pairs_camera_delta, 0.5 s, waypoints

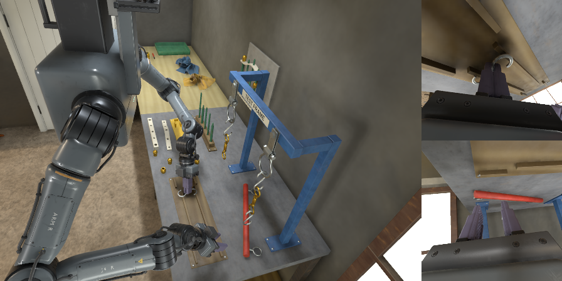R 30 351 908, 56 36 75, -49 -58 65, 36. L -102 222 1167, 1 97 22, 81 12 -57, 4. Base. Camera 941, 9 -77 -63

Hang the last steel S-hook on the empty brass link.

R: position x=+2 y=-28 z=+45 rotation rx=+1.5 ry=+18.3 rz=+28.1 | L: position x=+36 y=-75 z=+12 rotation rx=-20.5 ry=-22.7 rz=-4.6 grip=-4 | base forward=+0 left=+0 turn_left=+0.0
